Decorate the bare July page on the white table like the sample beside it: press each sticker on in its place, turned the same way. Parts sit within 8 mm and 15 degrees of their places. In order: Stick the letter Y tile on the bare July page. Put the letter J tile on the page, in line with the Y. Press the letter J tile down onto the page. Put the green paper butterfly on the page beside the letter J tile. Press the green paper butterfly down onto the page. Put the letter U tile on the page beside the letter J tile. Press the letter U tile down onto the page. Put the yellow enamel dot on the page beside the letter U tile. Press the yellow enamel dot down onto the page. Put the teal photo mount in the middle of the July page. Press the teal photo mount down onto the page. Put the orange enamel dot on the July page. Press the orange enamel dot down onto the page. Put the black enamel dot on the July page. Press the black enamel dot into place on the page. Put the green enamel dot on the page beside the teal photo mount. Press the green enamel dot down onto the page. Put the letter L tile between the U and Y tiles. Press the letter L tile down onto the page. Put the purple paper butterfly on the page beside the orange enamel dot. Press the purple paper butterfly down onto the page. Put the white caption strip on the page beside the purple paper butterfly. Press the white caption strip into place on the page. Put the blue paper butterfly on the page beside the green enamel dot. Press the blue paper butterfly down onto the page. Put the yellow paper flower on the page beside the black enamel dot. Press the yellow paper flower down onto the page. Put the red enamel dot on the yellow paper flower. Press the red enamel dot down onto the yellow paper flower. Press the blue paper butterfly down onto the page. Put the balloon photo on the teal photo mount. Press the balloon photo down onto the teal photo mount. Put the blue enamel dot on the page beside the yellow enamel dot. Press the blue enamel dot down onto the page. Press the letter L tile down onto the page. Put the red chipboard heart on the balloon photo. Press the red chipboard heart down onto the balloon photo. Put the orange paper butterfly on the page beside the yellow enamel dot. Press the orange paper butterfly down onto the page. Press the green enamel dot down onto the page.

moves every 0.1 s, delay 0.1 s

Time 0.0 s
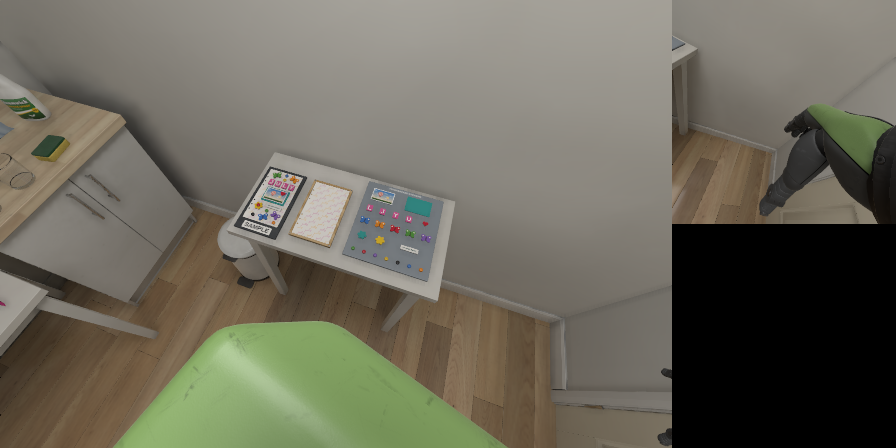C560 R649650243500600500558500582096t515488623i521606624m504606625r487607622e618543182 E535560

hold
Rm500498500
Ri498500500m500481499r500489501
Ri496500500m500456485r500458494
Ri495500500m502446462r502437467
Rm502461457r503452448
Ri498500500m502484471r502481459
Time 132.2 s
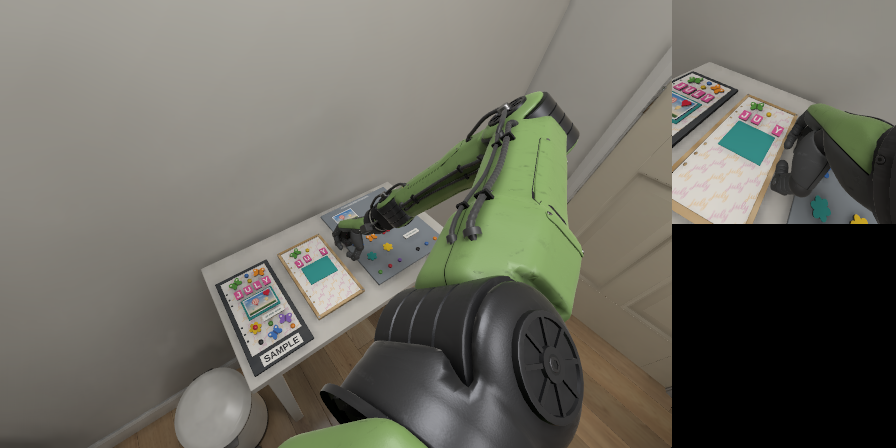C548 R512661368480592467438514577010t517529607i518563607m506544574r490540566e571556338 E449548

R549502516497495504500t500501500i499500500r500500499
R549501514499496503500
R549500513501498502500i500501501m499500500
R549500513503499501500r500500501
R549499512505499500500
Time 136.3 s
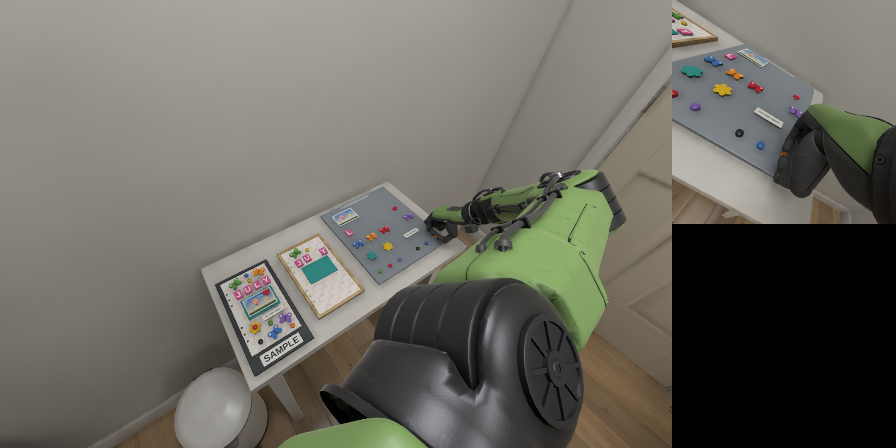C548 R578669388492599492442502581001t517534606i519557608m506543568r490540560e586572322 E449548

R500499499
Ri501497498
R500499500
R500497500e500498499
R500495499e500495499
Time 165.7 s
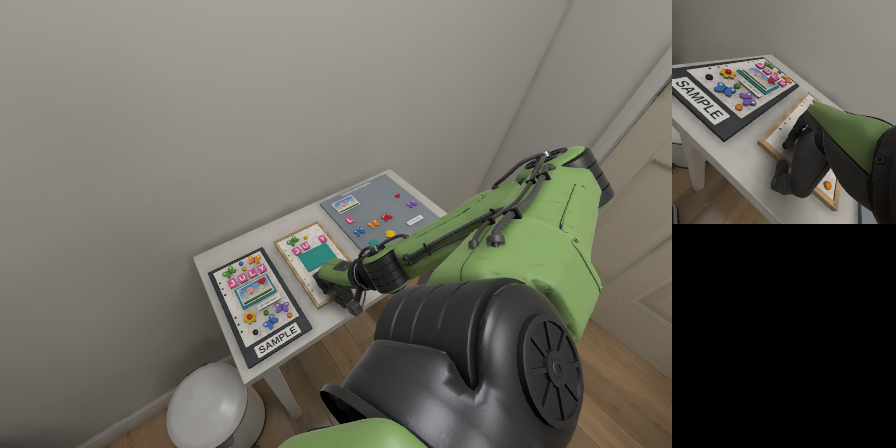C548 R499655331495600494426500568012t517528606i517566608m507543574r490540566e581566329 E449548

R499498500499501499500
R500500500500500500500
R500503500501499501500
R500503500
R500502499500500501500
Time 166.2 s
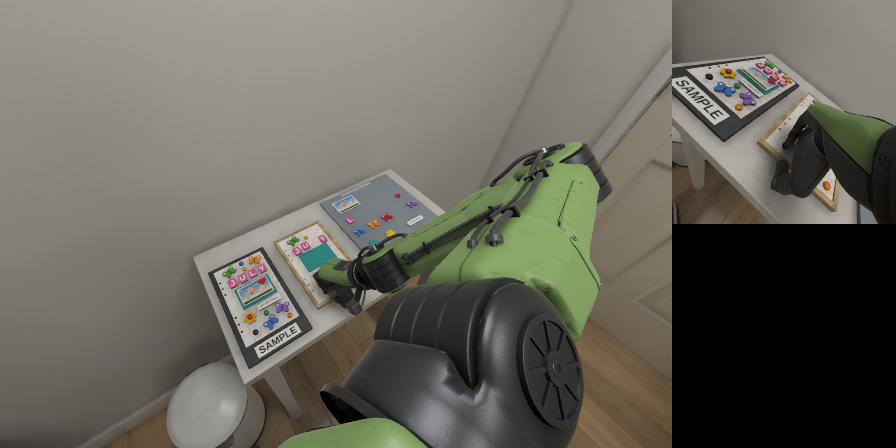C548 R499656332494600494426500567012t517528606i517566607m507543574r490540566e581566329 E449548

R500500500500500500500
R500497500499501498500i500500501
R500496500499501497500
R499496500500501498500
R497498502500499501500
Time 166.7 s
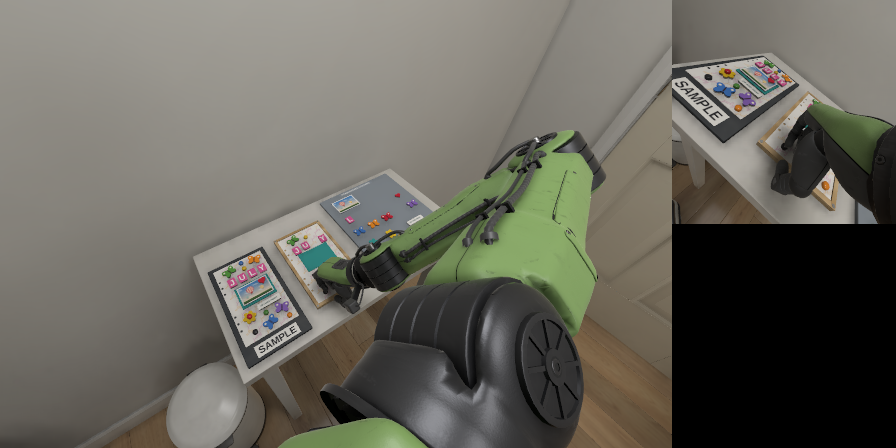C548 R499654331497600493427502568012t517528606i517566608m507543574r490540566e578563331 E449548

R493500507498495504500
R492503509498493505500
R495505505499495505500
R499506501500498504500
R501504499502499503500
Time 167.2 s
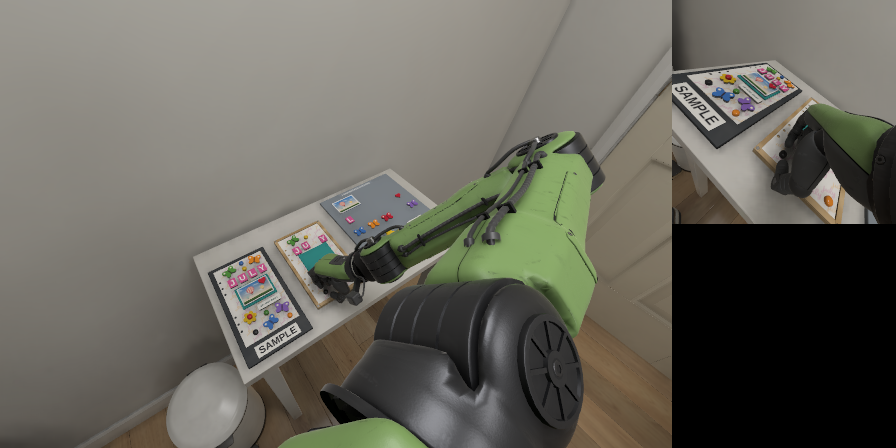C548 R496656334490599491422498562012t517528606i517566608m507543574r490540566e580565330 E449548

R501502498502500502500
R501501498500501500500
hold
hold
R501500499t501499501
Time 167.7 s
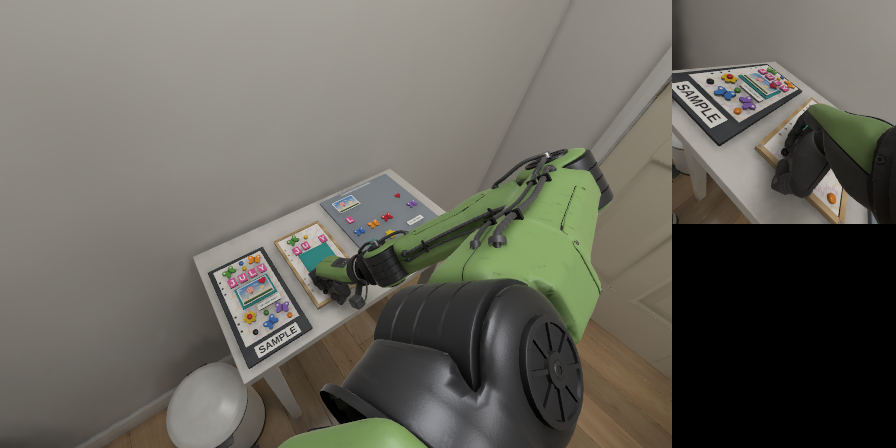C548 R497656334489599492422496563011t517528606i517566608m507543574r490540566e582567328 E449548

hold
hold
R501500500
Rt501498501
Rt500498501
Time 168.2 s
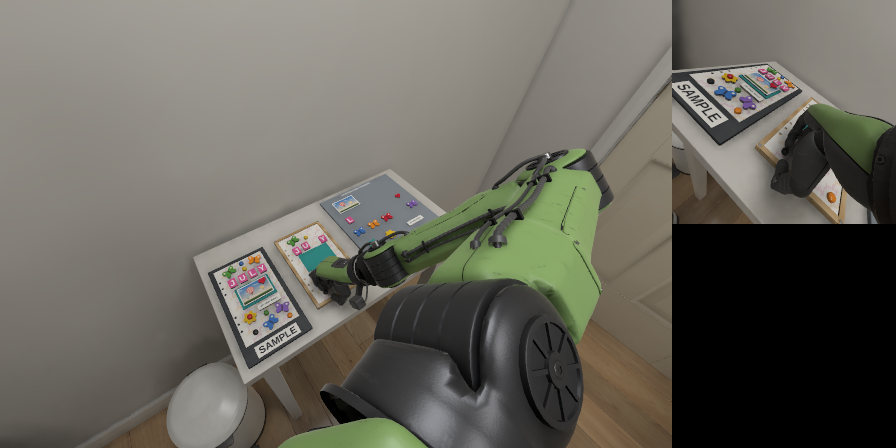C548 R497657333489599492422496563012t518528606i517566608m507543574r490540566e582568327 E449548

hold
hold
R500500500500500499500
hold
hold
hold
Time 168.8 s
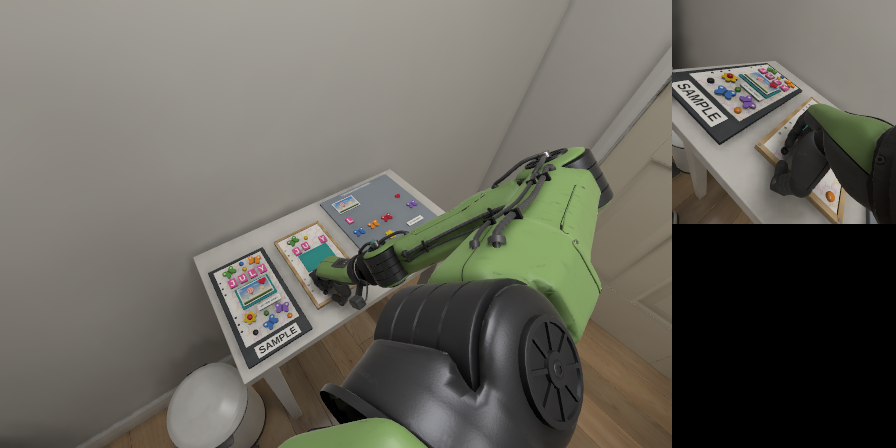C548 R497657333490599492422497563013t518527607i517566608m507543574r490540566e582567328 E449548

R500501499t499500501
R500501499500501500500
hold
Rt500500501
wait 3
R501500500500500499500t501500500
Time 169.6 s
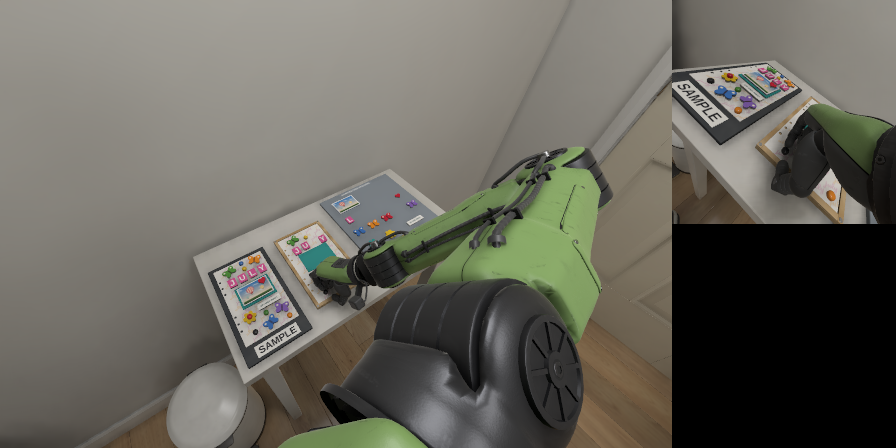C548 R497656333490599492423497563012t517528607i517566608m507543574r490540566e581567328 E449548

hold
hold
hold
R499500500500500501500
R498500501
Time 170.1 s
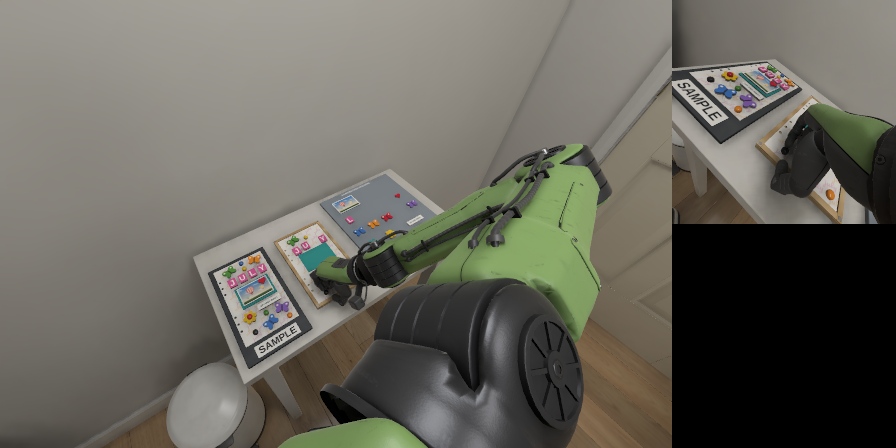C548 R497656333490599492423497563012t518528607i517566608m507543574r490540566e581567328 E449548

R499497501500501499500
R500493499500502496500
R504493494500506494500
R508495491501508494500
R508498493
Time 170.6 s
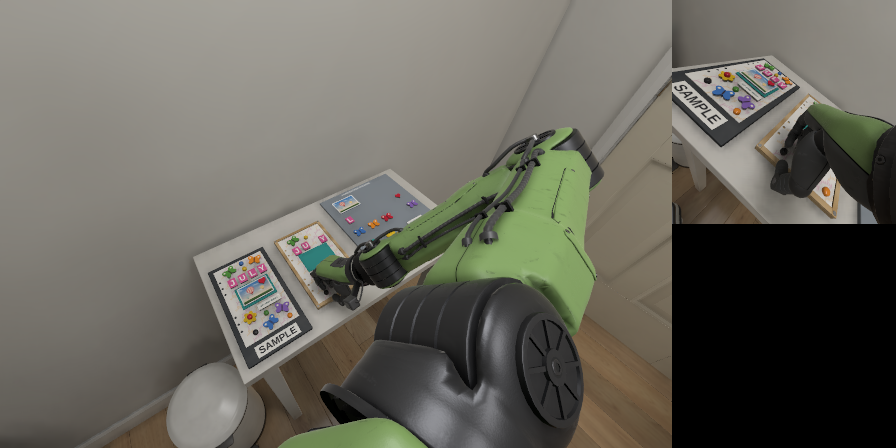C548 R499654332496600493427502568012t518528607i517566608m507543574r490540566e578562332 E449548

R504500497
hold
hold
R495500503501492500500t500504500i500497500
R491500506502484499500t500503499i500498499m500500499
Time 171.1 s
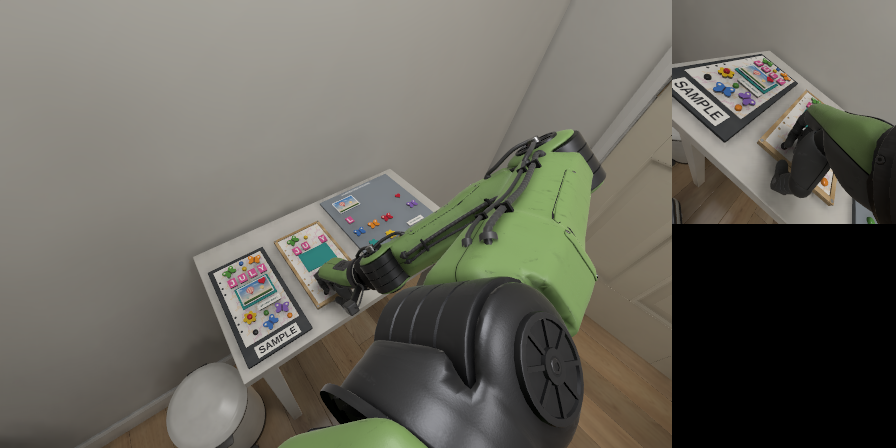C548 R499654331498600494425502567011t518529607i517565608m507543574r490540566e577562332 E449548

R489500508501481500500t500503500i500497500m500501500
R490502507500482501500t500501499i500498499
R494505505497487504500t500501500i500499500
R498507502494493507500t500500499i500498499
R501506501495497507500t500499500i500500501
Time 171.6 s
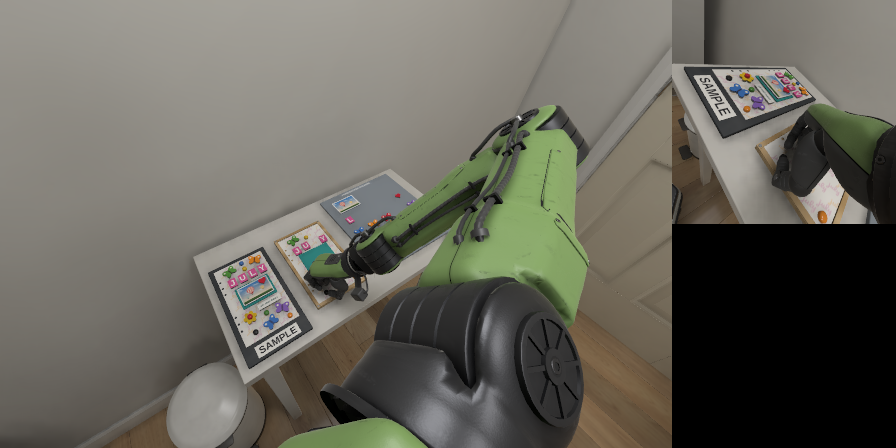C548 R495656334494599490410499544007t518532606i518562607m507544574r490540566e574558336 E449548

R501504500498499505500t500500501
Rt500500501
hold
Rt500503501i500495500
Rt500504501
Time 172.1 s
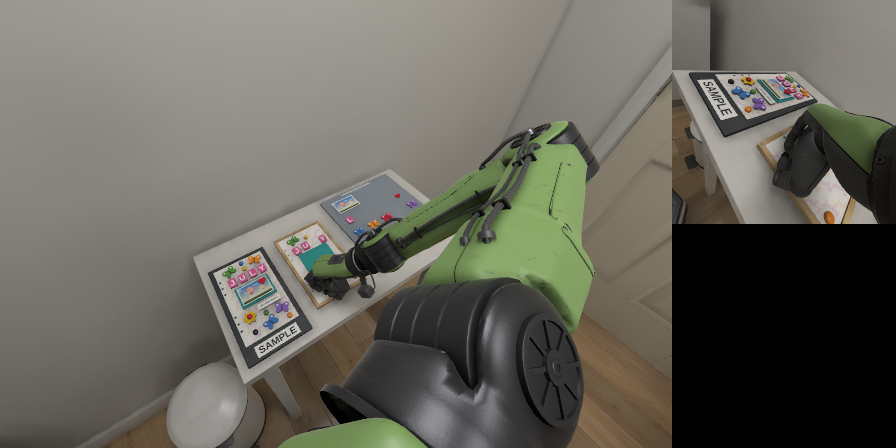C548 R495657334490599488410496543005t517533606i518562608m507544574r490540566e576561334 E449548

Ri501494500
Ri501494500
Rt500498500i500498499
Rt501501498i501497497m500500498r500500499
Rt501504497i501495496m500500497r500500497
